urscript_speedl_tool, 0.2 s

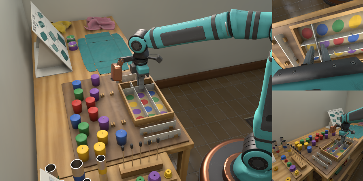R 11 768 1070, 0 100 0, 30 0 -95, 22. Camera 827, -1 60 80, 100 1 0

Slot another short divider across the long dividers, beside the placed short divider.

speedl(in_tool([-0.005, -0.100, -0.091, 0.00, 0.00, 0.00]), a=5)
rq_move(203)
